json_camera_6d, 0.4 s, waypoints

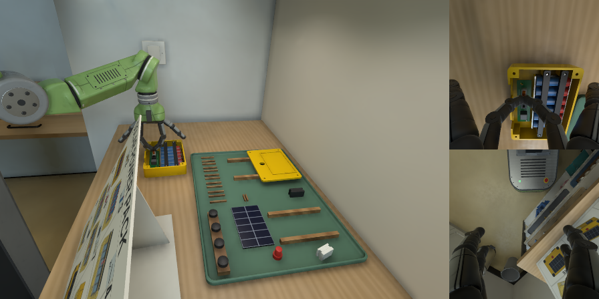R -396 185 195, -5 87 49, 63 -36 69, 126, tips 18 -74 147, 18 74 147, -18 74 147, -18 -74 147. L -241 -17 816, -4 87 49, 97 -7 21, 126, tips 18 102 129, 18 -104 128, -18 -6 146, -18 5 147. Base. Camera 1237, 5 -87 -49
{"right": {"position": [-0.396, 0.185, 0.195], "rotation": [-0.777, -0.339, 0.530, 0.627, -0.355, 0.693], "gripper": 0.126, "thumb": [0.018, -0.074, 0.147], "index": [0.018, 0.074, 0.147], "middle": [-0.018, 0.074, 0.147], "ring": [-0.018, -0.074, 0.147]}, "left": {"position": [-0.241, -0.017, 0.816], "rotation": [-0.222, -0.481, 0.848, 0.974, -0.074, 0.213], "gripper": 0.126, "thumb": [0.018, 0.102, 0.129], "index": [0.018, -0.104, 0.128], "middle": [-0.018, -0.006, 0.146], "ring": [-0.018, 0.005, 0.147]}, "base": [0.000, 0.000, 0.000]}

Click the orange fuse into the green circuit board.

{"right": {"position": [-0.395, 0.184, 0.196], "rotation": [-0.777, -0.339, 0.530, 0.627, -0.355, 0.693], "gripper": 0.126, "thumb": [0.018, -0.074, 0.147], "index": [0.018, 0.074, 0.147], "middle": [-0.018, 0.074, 0.147], "ring": [-0.018, -0.074, 0.147]}, "left": {"position": [-0.242, -0.012, 0.818], "rotation": [-0.220, -0.485, 0.847, 0.974, -0.065, 0.216], "gripper": 0.126, "thumb": [0.018, 0.102, 0.130], "index": [0.018, -0.104, 0.128], "middle": [-0.018, 0.001, 0.144], "ring": [-0.018, -0.008, 0.141]}, "base": [0.000, 0.000, 0.000]}
